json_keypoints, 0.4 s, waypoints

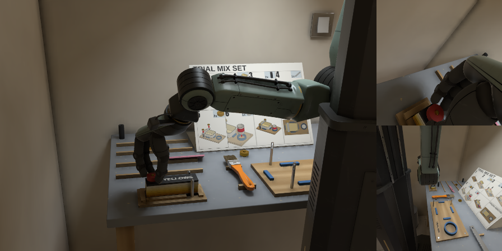R -4 483 73, -2 2 -100, 66 75 0, 28, tips 19 32 148, 31 79 150, 8 79 150, -13 49 80. Base. Camera -764 297 472, 93 12 -33, 13 -99 1
{"arm": {"points": [-2.0, 481.3, 193.4, -19.9, 465.4, 73.4, 12.0, 501.2, 73.5], "thumb": [19.5, 32.0, 148.4], "index": [30.5, 79.2, 150.0], "middle": [7.8, 78.8, 150.1], "ring": [-13.3, 48.6, 79.5]}, "base": [0.0, 0.0, 0.000]}

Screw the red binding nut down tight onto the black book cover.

{"arm": {"points": [-2.1, 481.5, 193.7, -13.5, 472.9, 73.7, 5.3, 494.1, 73.7], "thumb": [20.0, 38.9, 147.1], "index": [30.2, 73.1, 149.3], "middle": [7.8, 71.7, 148.6], "ring": [-13.3, 48.5, 79.0]}, "base": [-0.2, 0.0, 0.000]}
